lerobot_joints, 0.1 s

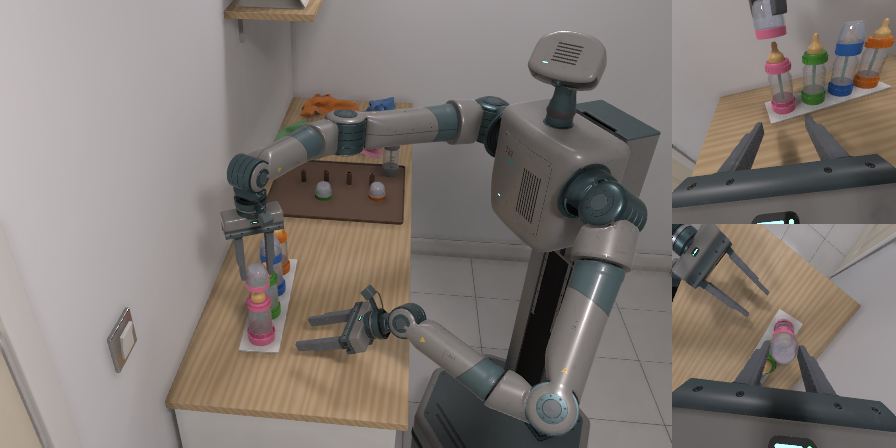R joints 95 3 -86 41 -91 97 129, 787 -47 219, 0 0 -100, 100 -1 0, 51. L joints 37 32 -55 111 20 -44 31, 690 30 58, 71 -56 -42, -61 -79 0, 76. Torso joints 736. Base. Camera 1009 1047 1111, -29 -77 -57, -94 35 1
{"right_j1.pos": 95.0, "right_j2.pos": 2.8, "right_j3.pos": -85.6, "right_j4.pos": 40.7, "right_j5.pos": -90.5, "right_j6.pos": 96.7, "right_j7.pos": 128.9, "right_grip.pos": 40, "left_j1.pos": 37.0, "left_j2.pos": 32.5, "left_j3.pos": -55.2, "left_j4.pos": 111.0, "left_j5.pos": 20.5, "left_j6.pos": -43.9, "left_j7.pos": 31.2, "left_grip.pos": 60, "t1.pos": 736.2, "forward.pos": 0.0, "left.pos": 0.0, "turn_left.pos": 0.0}

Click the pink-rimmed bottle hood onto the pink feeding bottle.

{"right_j1.pos": 94.2, "right_j2.pos": 3.3, "right_j3.pos": -85.8, "right_j4.pos": 41.6, "right_j5.pos": -90.8, "right_j6.pos": 96.0, "right_j7.pos": 129.2, "right_grip.pos": 39, "left_j1.pos": 37.0, "left_j2.pos": 32.5, "left_j3.pos": -55.2, "left_j4.pos": 110.9, "left_j5.pos": 20.5, "left_j6.pos": -43.9, "left_j7.pos": 31.2, "left_grip.pos": 60, "t1.pos": 736.1, "forward.pos": 0.1, "left.pos": -0.2, "turn_left.pos": 0.0}
